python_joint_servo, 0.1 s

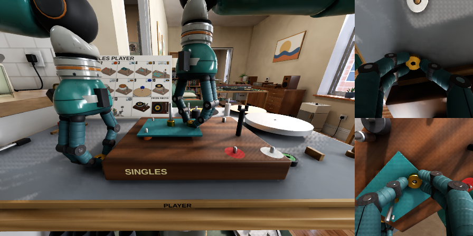R joints 106 45 -69 105 -90 92 34, 455 -36 89, 0 1 -100, -66 -75 0, 16, tips 0 -18 146, 12 14 147, -12 17 147. L joints 96 67 -75 125 -93 83 64, 398 159 29, -3 0 -100, 96 -28 -3, 15, tips 0 17 145, 12 -15 146, -12 -14 147. Torso joints 407. Base. Head 0 19. Camera 192 0 178, 95 0 -32, 0 -100 0
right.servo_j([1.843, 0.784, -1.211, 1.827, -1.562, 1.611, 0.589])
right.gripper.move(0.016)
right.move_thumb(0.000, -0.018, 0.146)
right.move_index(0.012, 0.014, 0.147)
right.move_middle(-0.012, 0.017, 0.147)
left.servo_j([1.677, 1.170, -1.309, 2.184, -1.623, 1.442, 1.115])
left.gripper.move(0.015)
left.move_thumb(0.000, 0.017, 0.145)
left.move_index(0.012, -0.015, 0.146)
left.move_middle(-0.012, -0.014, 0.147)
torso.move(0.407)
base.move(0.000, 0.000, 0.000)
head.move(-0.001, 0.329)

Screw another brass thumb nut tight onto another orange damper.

right.servo_j([1.838, 0.782, -1.208, 1.822, -1.565, 1.612, 1.022])
right.gripper.move(0.000)
right.move_thumb(0.000, 0.021, 0.121)
right.move_index(0.012, -0.014, 0.131)
right.move_middle(-0.012, -0.016, 0.130)
left.servo_j([1.677, 1.169, -1.309, 2.182, -1.622, 1.442, 1.114])
left.gripper.move(0.000)
left.move_thumb(0.000, 0.010, 0.143)
left.move_index(0.012, -0.008, 0.144)
left.move_middle(-0.012, -0.009, 0.145)
